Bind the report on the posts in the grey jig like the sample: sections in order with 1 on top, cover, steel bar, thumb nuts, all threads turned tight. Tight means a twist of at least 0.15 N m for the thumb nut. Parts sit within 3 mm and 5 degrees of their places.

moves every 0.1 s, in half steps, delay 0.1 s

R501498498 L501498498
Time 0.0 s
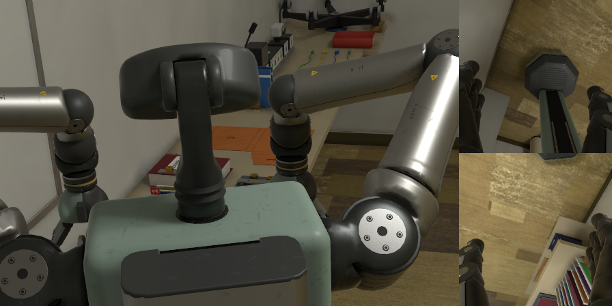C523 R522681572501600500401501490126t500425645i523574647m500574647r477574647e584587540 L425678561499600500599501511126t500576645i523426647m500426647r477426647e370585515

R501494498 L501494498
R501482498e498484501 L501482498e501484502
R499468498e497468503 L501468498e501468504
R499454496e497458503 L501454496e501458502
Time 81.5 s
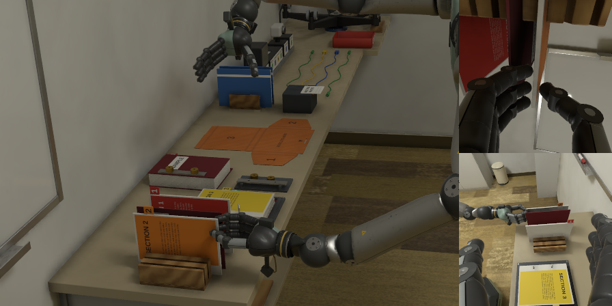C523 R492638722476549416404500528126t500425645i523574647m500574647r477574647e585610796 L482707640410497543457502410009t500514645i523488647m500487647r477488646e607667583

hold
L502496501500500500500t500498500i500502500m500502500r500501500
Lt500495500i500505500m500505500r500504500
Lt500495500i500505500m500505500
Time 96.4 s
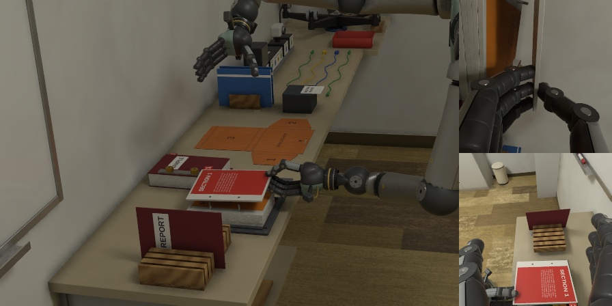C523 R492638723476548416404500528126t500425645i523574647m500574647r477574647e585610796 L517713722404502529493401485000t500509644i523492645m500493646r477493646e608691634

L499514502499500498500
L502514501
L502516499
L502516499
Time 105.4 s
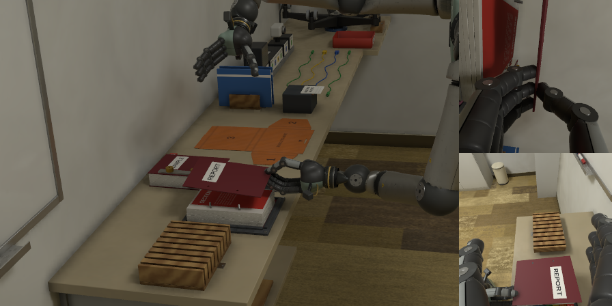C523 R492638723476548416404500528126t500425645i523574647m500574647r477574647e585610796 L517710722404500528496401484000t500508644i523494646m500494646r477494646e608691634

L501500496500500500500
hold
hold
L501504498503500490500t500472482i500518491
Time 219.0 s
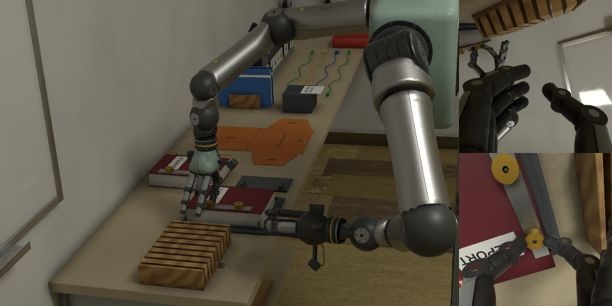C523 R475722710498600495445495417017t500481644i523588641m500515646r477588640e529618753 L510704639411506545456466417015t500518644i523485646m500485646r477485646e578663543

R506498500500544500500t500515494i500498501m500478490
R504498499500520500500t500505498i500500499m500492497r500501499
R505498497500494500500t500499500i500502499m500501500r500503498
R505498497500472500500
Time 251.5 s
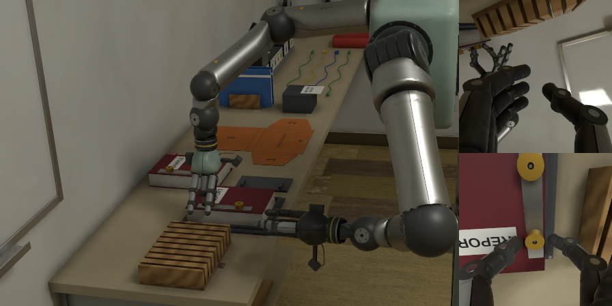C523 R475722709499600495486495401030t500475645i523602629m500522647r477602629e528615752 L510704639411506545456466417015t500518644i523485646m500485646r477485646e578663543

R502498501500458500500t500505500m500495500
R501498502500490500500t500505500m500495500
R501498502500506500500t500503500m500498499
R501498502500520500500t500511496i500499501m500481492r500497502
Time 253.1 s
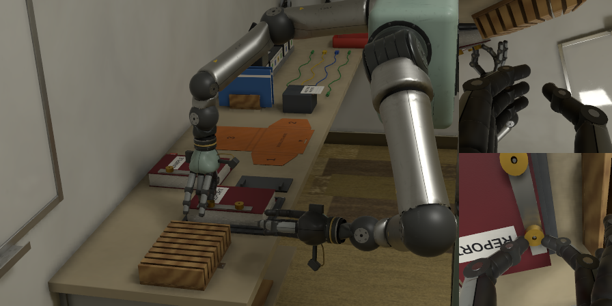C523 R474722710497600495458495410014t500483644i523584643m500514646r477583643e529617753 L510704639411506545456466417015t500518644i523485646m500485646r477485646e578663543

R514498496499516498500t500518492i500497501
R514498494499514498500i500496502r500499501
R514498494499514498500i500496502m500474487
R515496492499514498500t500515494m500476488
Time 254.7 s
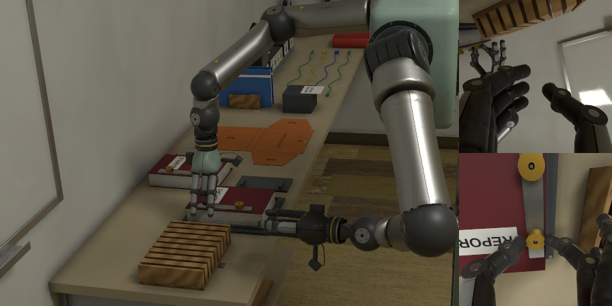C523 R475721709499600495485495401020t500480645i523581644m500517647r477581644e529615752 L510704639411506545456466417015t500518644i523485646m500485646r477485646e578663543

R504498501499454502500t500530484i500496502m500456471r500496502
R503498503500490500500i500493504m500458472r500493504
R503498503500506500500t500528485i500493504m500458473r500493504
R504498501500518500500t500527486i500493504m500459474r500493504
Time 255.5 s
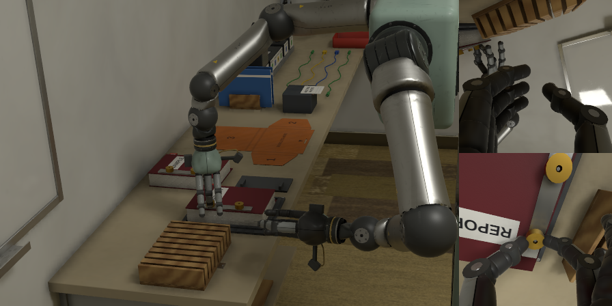C523 R475722710500600495502495400016t500483644i523582643m500516646r477581643e528614751 L510704639411506545456466417015t500518644i523485646m500485646r477485646e578663543

R506498502499548498500
R508498500499540498500t500526487m500462476
R511498499500528500500t500524488m500464478
R511498497500520500500t500523489m500465479
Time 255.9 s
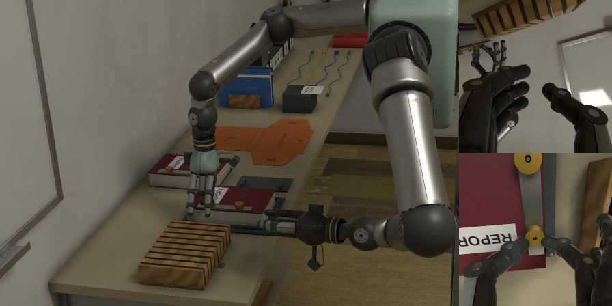C523 R474722710498600495470495405013t500484644i523578645m500514646r477578645e529617753 L510704639411506545456466417015t500518644i523485646m500485646r477485646e578663543

R511498497501516498500t500522489m500466480
R511498497501514498500t500522490m500467481
R512498495501516498500t500521490
R512498495499516498500m500468482
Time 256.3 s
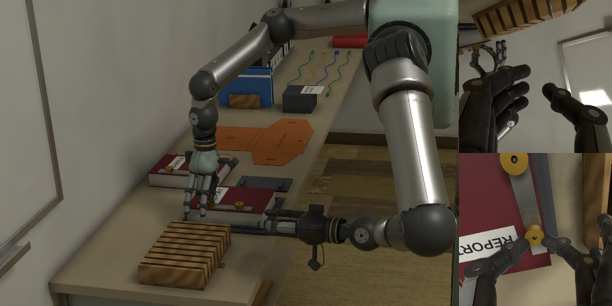C523 R474722710497600496458495409013t500484644i523578645m500514646r477578645e529618753 L510704639411506545456466417015t500518644i523485646m500485646r477485646e578663543

R514498496498516499500
R516498494498516499500t500519491m500471484
R515496492499514498500t500517493m500474486
R515496490501514498500t500515493m500475487
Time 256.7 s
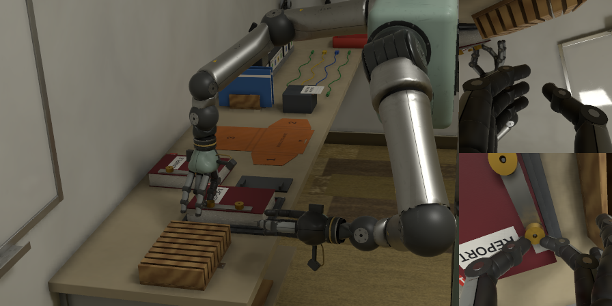C523 R474722711496600496446494416009t500486643i523578645m500512645r477578645e530619754 L510704639411506545456466417015t500518644i523485646m500485646r477485646e578663543

R515498490501514498500t500514494m500477489
R515498490499520498500t500512495m500479490
R515498490499532498500m500480491
R515498490499528498500t500506498m500490496
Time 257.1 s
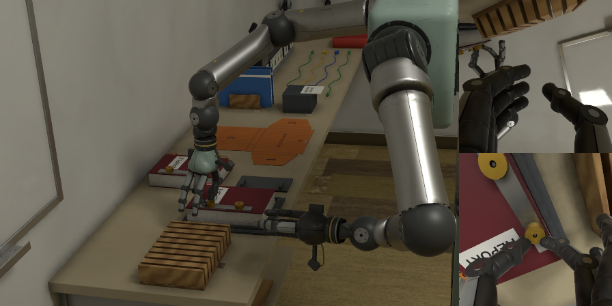C523 R474722711496600497436495423009t500486644i523578645m500512645r477578645e530620754 L510704639411506545456466417015t500518644i523485646m500485646r477485646e578663543

R514498487499506498500t500501500m500499500
R514498487498488499500t500499500m500500499e495494494
R512498489498484499500m500499499
R509498492498482499500t500500499m500499499
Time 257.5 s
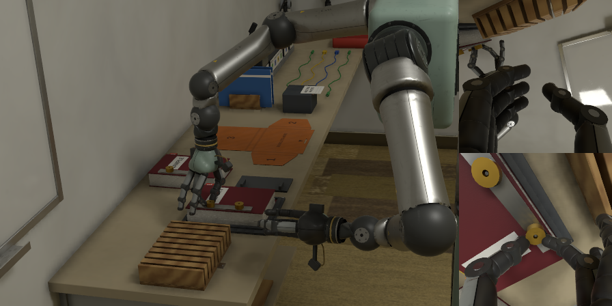C523 R475721711496600497430495429015t500483645i523578645m500516647r477578645e530620754 L510704640411506545456466417015t500518644i523485646m500485646r477485646e578663543

R506500493498482499500
R506500495500484500500t500497499i500502499m500501499r500502499
R503498497500484500500t500495499i500512493m500503499r500513493
R502498499500460500500t500494500i500517491m500504499r500517491
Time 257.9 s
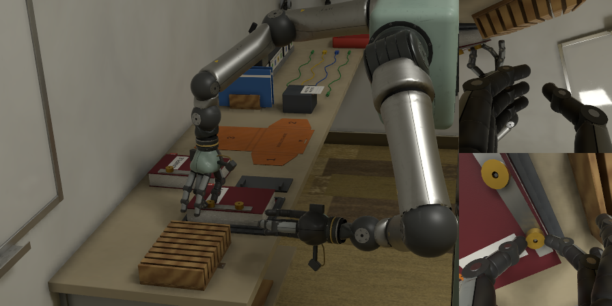C523 R475721710497600496439495421020t500481644i523578645m500518647r477578645e530619754 L510704639411506545456466417015t500518644i523485646m500485646r477485646e578663543

R502498501499420502500t500494500i500516490m500504500r500518489
R502498501499394502500t500498501i500514490m500502501r500513491
R502498501500388500500t500500501i500506495r500506495e489468474
R501498502500412500500r500504497
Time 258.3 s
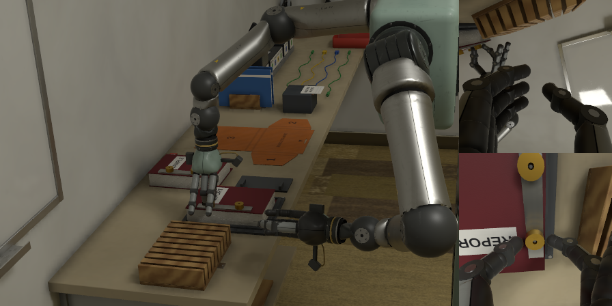C523 R476722709499600495486495401029t500475644i523595636m500522646r477597634e529616752 L510704639411506545456466417015t500518644i523485646m500485646r477485646e578663543

R502498501499460502500i500504497r500504496
R501498502499490502500i500504497
R501498502i500504497r500503497
Ri500504496
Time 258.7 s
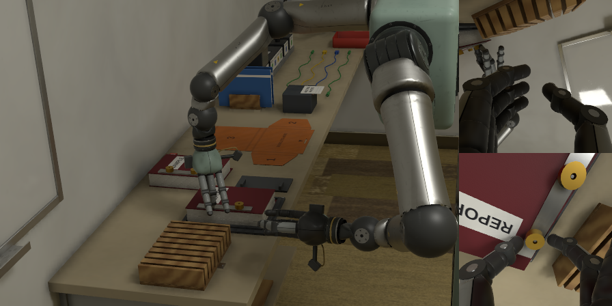C523 R475721709501600495526495403029t500476645i523598634m500522647r477599632e528612750 L510704639411506545456466417015t500518644i523485646m500485646r477485646e578663543

Rt500503500i500504496m500496500r500504497
Rt500505500i500503497m500495500
Rt500505500m500495500
Rt500505500m500495500
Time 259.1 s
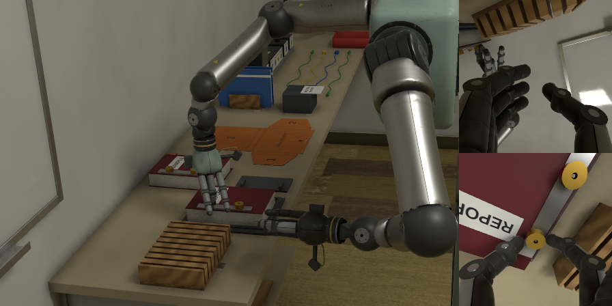C523 R475721709501600495525495403024t500478645i523602630m500520647r477601630e528612750 L510704639411506545456466417015t500518644i523485646m500485646r477485646e578663543

Rt500505500m500499500
Rt500511496i500498502m500482493r500498502
Rt500521490i500495505m500466482r500495504
Rt500527485i500494505m500459474r500494505
Rt500524487i500494505m500462477r500494505
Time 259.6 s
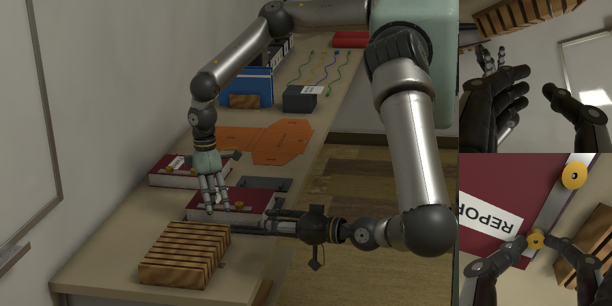C523 R475722710501600495525495403017t500482645i523601631m500516647r477601631e528612750 L510704639411506545456466417015t500518644i523485646m500485646r477485646e578663543

Rt500524488i500494505m500462478r500494505
R502496501500512500500i500493505m500463479r500494505
R504496501500530500500m500463478r500493505
R503496503498544499500i500494504
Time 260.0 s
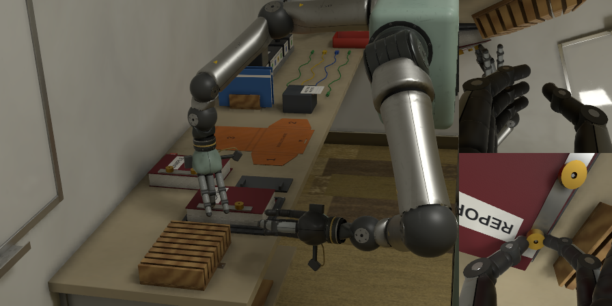C523 R475722710501600495522495403016t500483644i523594637m500516646r477594636e528613750 L510704639411506545456466417015t500518644i523485646m500485646r477485646e578663543

R503498503499548498500i500494504
R502496501501550498500i500494504m500463479r500497502
R502496501502550501500
R502498501500542500500i500498501m500463478r500497502
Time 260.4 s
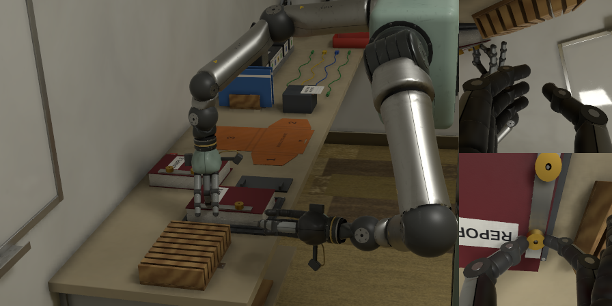C523 R475722710500600495488495401016t500483644i523587641m500516646r477589640e529616752 L510704639411506545456466417015t500518644i523485646m500485646r477485646e578663543

R502498501500530500500e502504501
R502496501500522500500r500499500
R502496501500518500500
R502498501500518500500i500499500m500462478
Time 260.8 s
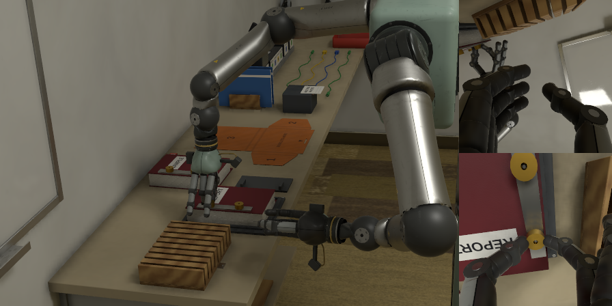C523 R475722710498600495465495406016t500483644i523584643m500516646r477586642e529617753 L510704639411506545456466417015t500518644i523485646m500485646r477485646e578663543

R502498501500496500500r500497501
Ri500498501r500495502
Ri500497502
Ri500496502r500495502
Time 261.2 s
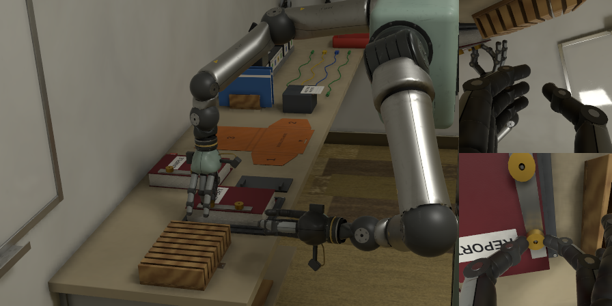C523 R475722710499600495465495406016t500483644i523583643m500516646r477583643e529617753 L510704639411506545456466417015t500518644i523485646m500485646r477485646e578663543

Ri500498501r500496502
R502498501499498502500t500516493m500474488r500498501
R502498501499490502500t500504499i500502499m500493498r500501499
R502496501500480500500t500499500m500500501r500503499
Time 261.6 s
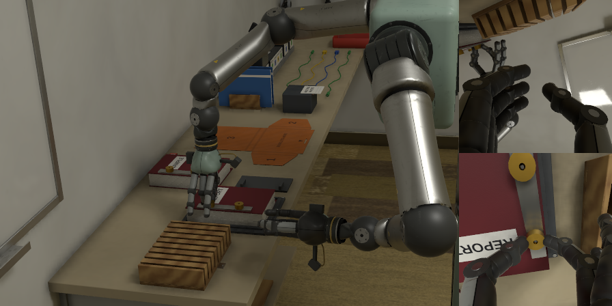C523 R475722710498600495466495406016t500483644i523580645m500516646r477578645e529617753 L510704639411506545456466417015t500518644i523485646m500485646r477485646e578663543

R502496501500472500500m500501500
R502498501500474500500t500500499
R502496501500496500500t500500499m500501499
R506494500500516500500t500497499m500503499
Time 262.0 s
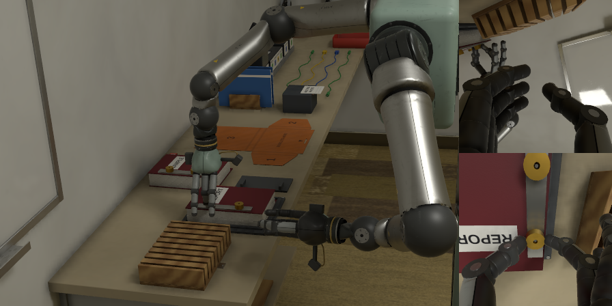C523 R475721710499600495483495402020t500480645i523581644m500518647r477582644e529616752 L510704639411506545456466417015t500518644i523485646m500485646r477485646e578663543

R515492498500520500500t500494500i500509495m500506500r500508495
R533492493500516500500t500493500i500513492r500513492
R561494484t500495501i500516489r500513492
R577498479500494500500t500499501i500513490m500501500r500514490e515496534
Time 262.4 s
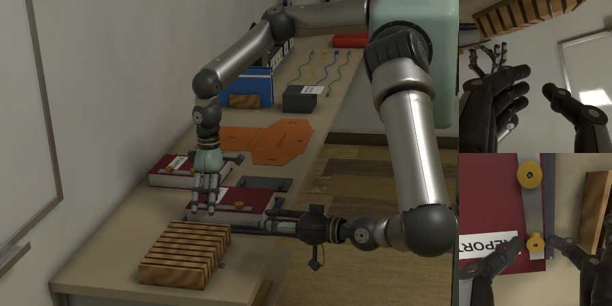C523 R478720709499600495472495404029t500476644i523588640m500522647r477587640e530616755 L510704639411506545456466417015t500518644i523485646m500485646r477485646e578663543

R573502480500464500500i500509492e510490522
R554502485500438500500t500502500i500506495m500498500r500508494e502486507
R532504491500428500500t500503499m500495499r500504497e499482498
R516506496500436500500t500501500m500499500r500502498
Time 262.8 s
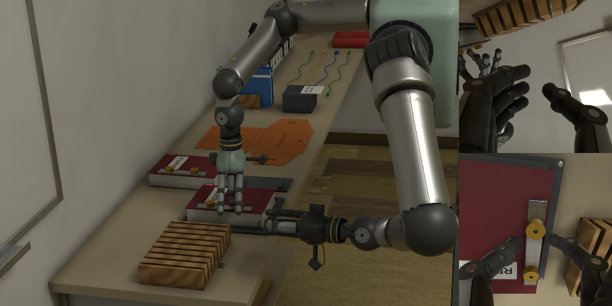C523 R492720704499600495495495400031t500475645i523600631m500523647r477601631e532615760 L510704639411506545456466417015t500518644i523485646m500485646r477485646e578663543

R506502500500464500500t500501500
R504500501
Rr500503497
Rr500503498
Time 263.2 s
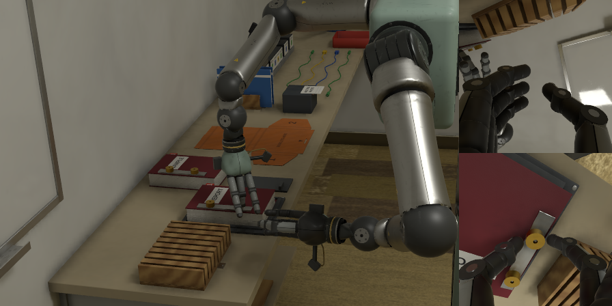C523 R494721704501600495525495403028t500476645i523603629m500522647r477600632e531613759 L510704639411506545456466417015t500518644i523485646m500485646r477485646e578663543

Rt500502500m500497500
Rt500505500m500495500
Rm500495500
Rt500505500m500495500
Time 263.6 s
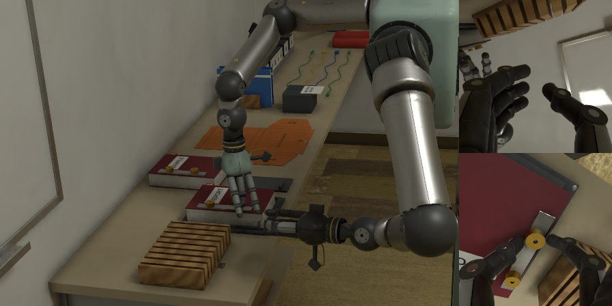C523 R494721704501600495524495403025t500477645i523603629m500520647r477602630e531613759 L510704639411506545456466417015t500518644i523485646m500485646r477485646e578663543

Rt500505500m500495500
Rt500502499m500496498
Rt500514494i500496503m500478490r500496503
Rt500524488i500494505m500464479r500494505
Rt500528485i500494505m500460474r500494505
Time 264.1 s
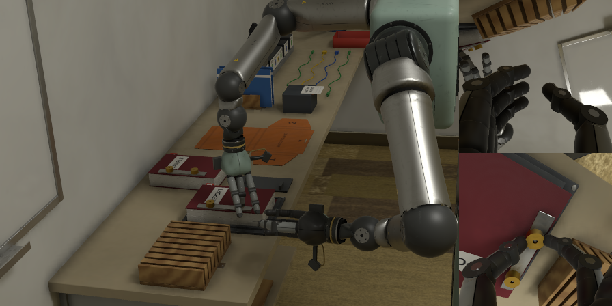C523 R494722704501600495524495403017t500482644i523601631m500516646r477600631e531613759 L510704639411506545456466417015t500518644i523485646m500485646r477485646e578663543

Rt500529485i500494505m500458473r500494505
R504496501500506500500i500494505r500494505
R504496501500524500500i500493505m500458472r500493505
R502496501500542500500t500528485i500493504r500493504
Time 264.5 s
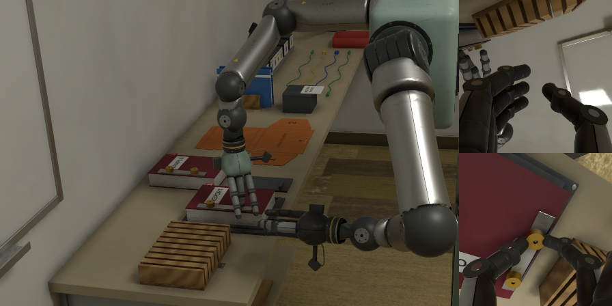C523 R494722704501600495520495402015t500483644i523594636m500516646r477594636e531613759 L510704639411506545456466417015t500518644i523485646m500485646r477485646e578663543

R504496501500548500500i500494504r500494504
R504496501500548500500i500493504m500458473r500493504
R502496501500548500500i500493504r500493504
R502496501500548500500i500495503r500495503e506508508
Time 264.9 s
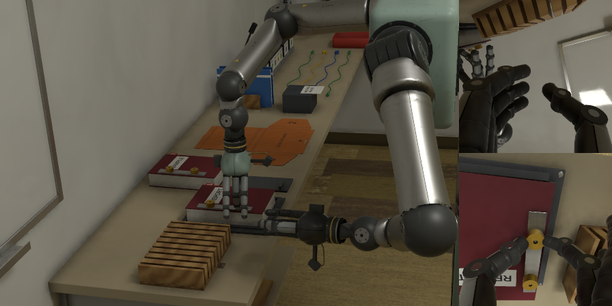C523 R494722704499600495485495401015t500483644i523586641m500516646r477586642e532616761 L510704639411506545456466417015t500518644i523485646m500485646r477485646e578663543

R504496499499550502500i500496502r500496502
R502496499500548500500
R502496501498548499500
R502496499498550499500i500498501m500459473r500498500
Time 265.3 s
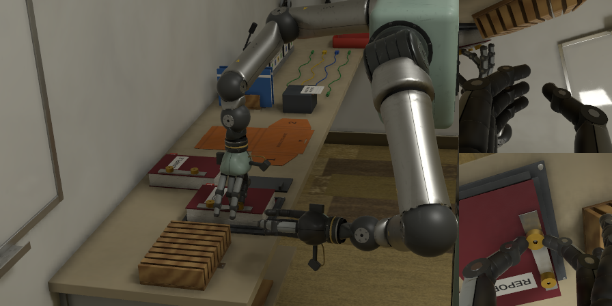C523 R495722704498600496451495413015t500483644i523581644m500515646r477581644e533619762 L510704639411506545456466417015t500518644i523485646m500485646r477485646e578663543

R502496499500548500500e502508501
R502496499500538500500t500519492m500471485
R502496499500514500500t500505499i500501500m500492498r500501500
R502496499500490500500t500499500m500500501
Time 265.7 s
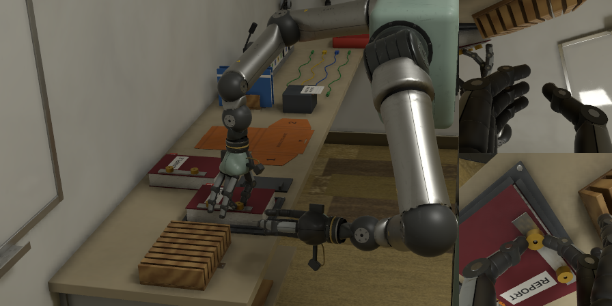C523 R495722704496600496427495432016t500482644i523580645m500516646r477579644e534621762 L510704639411506545456466417015t500518644i523485646m500485646r477485646e578663543

R502498499500468500500m500501500r500501500
R502498501499448502500t500500499
R500498500499420502500t500500499m500501499e493476494
R499498502500396500500t500507498i500520486m500488496r500521486
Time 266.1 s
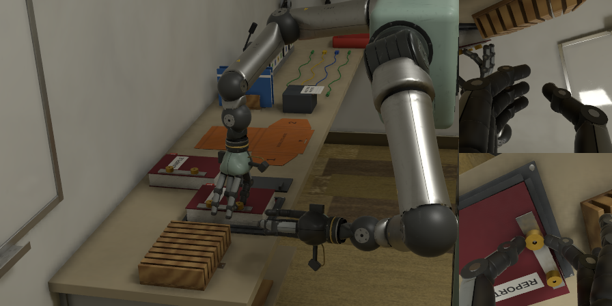C523 R495721704497600495450494413021t500479645i523581644m500518647r477580644e534620762 L510704639411506545456466417015t500518644i523485646m500485646r477485646e578663543

R499498502502390501500t500519493i500516490m500470486r500517490
R502500501499404502500t500530485i500507495m500457473r500508495
R504500501499446502500t500530484i500497502m500457471r500495504
R505498504500480500500i500494504r500493505
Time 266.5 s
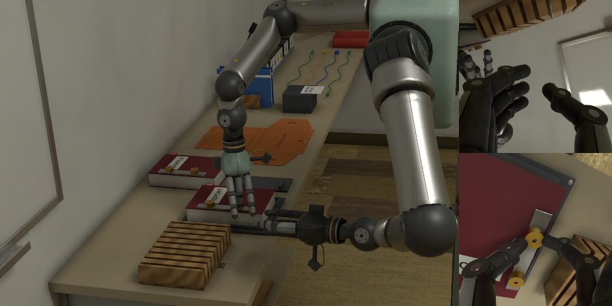C523 R494721703501600495520494402015t500482644i523594636m500515646r477594636e532614759 L510704639411506545456466417015t500518644i523485646m500485646r477485646e578663543

R505498504500502500500t500526487i500493504m500461476r500493504e495496494
R505498504500516500500t500528485i500493504m500458472r500498501
R508498502500530500500i500493504
R508498502501542498500i500493504r500504497
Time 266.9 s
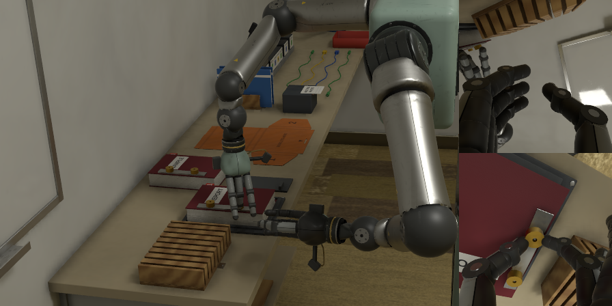C523 R494722703500600495516495401015t500483644i523586641m500515646r477584643e531613759 L510704639411506545456466417015t500518644i523485646m500485646r477485646e578663543

R508498502501548498500i500494503
R508498502500550500500
R508498502500548500500
R508498500501548498500i500498501
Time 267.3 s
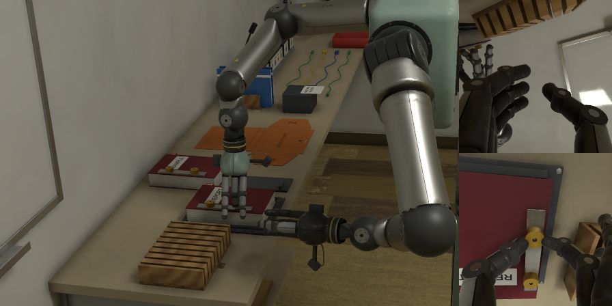C523 R494722704498600495482495402014t500483643i523580644m500514646r477584643e532616761 L510704639411506545456466417015t500518644i523485646m500485646r477485646e578663543

R508498500499548498500e500508500
R508498500498548499500
R507498498500550500500
R507498498501550498500
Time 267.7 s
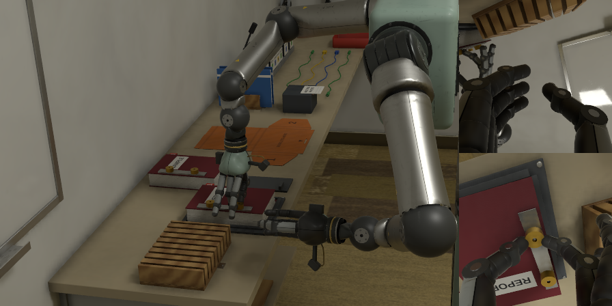C523 R494722704497600495450494414014t500482644i523578645m500514646r477584643e533618762 L510704639411506545456466417015t500518644i523485646m500485646r477485646e578663543

R507498498500548500500
R507498498498540499500t500519492m500470484r500503498
R505498497498516499500t500505498m500492497r500501500
R506498495500490500500t500499500m500500501
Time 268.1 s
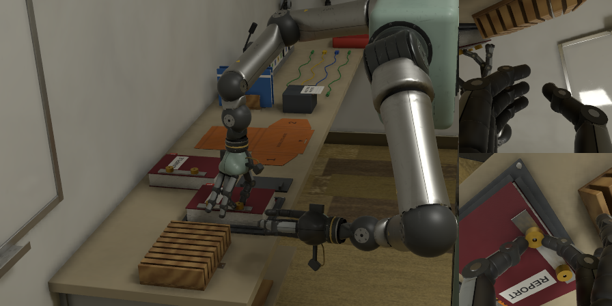C523 R494722704496600496427494432015t500482644i523578645m500515646r477583643e534621763 L510704639411506545456466417015t500518644i523485646m500485646r477485646e578663543

R506498495500470500500m500501500
R505498497500450500500t500499500
R504498499500420500500r500499501e492476491
R502498501500398500500t500506499i500523485m500488496r500517487
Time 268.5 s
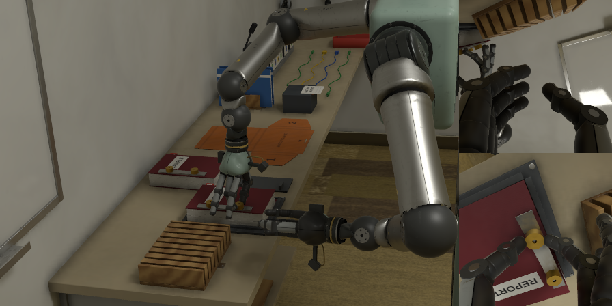C523 R495721704497600496450495414020t500480644i523578645m500517647r477584643e534620762 L510704639411506545456466417015t500518644i523485646m500485646r477485646e578663543

R499498502499390502500t500518493i500519489m500471486r500514490
R502500501499402502500t500528486i500510494m500458474r500510493e490472485
R501498502499442502500t500529485i500495503m500458472r500501499
R501498502t500529485i500493505m500458472r500497502
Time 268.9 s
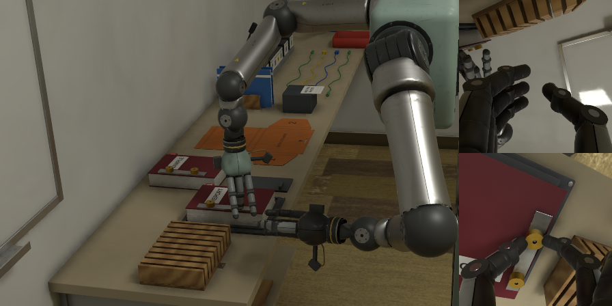C523 R495721704501600495520495402016t500482644i523594636m500515646r477595636e532614759 L510704639411506545456466417015t500518644i523485646m500485646r477485646e578663543

R501498502500504500500i500493504r500495503
R501498502500516500500i500493504r500494504
R502498501500530500500r500494504
R502498501500542500500i500494503r500493504
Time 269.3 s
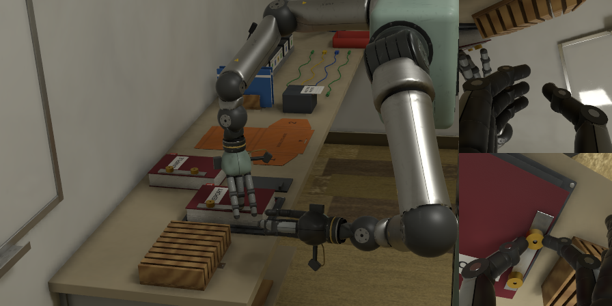C523 R495722704501600494516494401015t500482643i523585642m500515646r477589639e531614759 L510704639411506545456466417015t500518644i523485646m500485646r477485646e578663543

R502498501500546500500i500494503r500496503
R502498501500546500500
R502498501500546500500i500496502r500498501
R502498501500546500500r500502498
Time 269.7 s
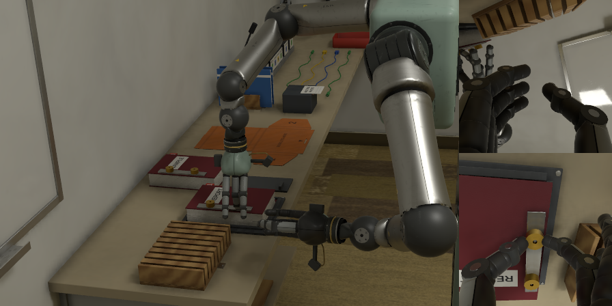C523 R494722704499600495482495402015t500482644i523579645m500515646r477585642e533617761 L510704639411506545456466417015t500518644i523485646m500485646r477485646e578663543

R502498501500546500500e503510503
R502498501500546500500r500500499
R502498501500546500500r500496502
R502498501500546500500r500494503
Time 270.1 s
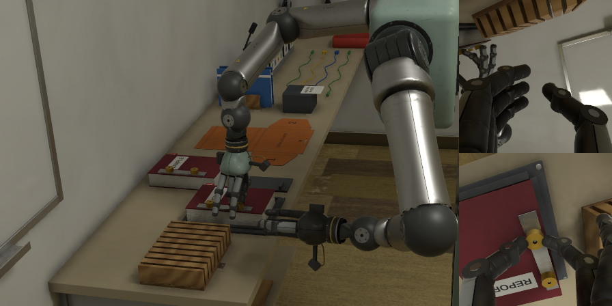C523 R494722704497600496449495414015t500482644i523578645m500515646r477585642e533619762 L510704639411506545456466417015t500518644i523485646m500485646r477485646e578663543

R502498501498546499500r500494503e502510501
R502498501500538500500t500519491m500470484r500498501
R502498501500514500500t500505499m500492498r500502499
R502498501500488500500t500499500m500500501r500504498
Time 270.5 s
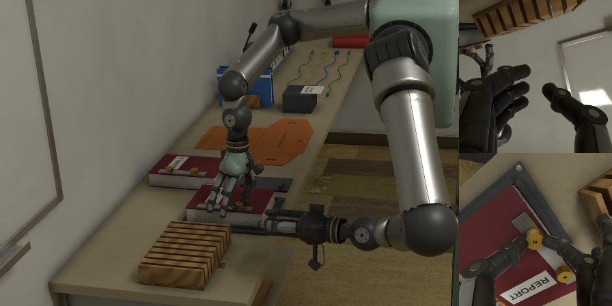C523 R495722704496600497426495433016t500482644i523578645m500515646r477580644e534622762 L510704639411506545456466417015t500518644i523485646m500485646r477485646e578663543

R502498501500468500500m500501500
R502498501500450500500t500500499
R502500501500418500500t500500499m500500499e493476494
R502500501499394502500t500499499m500501499
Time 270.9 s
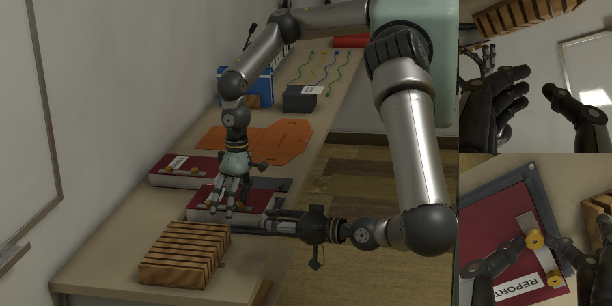C523 R494721704497600495450495414021t500479644i523578645m500518647r477583643e534620762 L510704639411506545456466417015t500518644i523485646m500485646r477485646e578663543

R502498501499388502500t500499500m500501499
R502498501501402502500e489470482
R502498501502444501500
R504498501500482500500
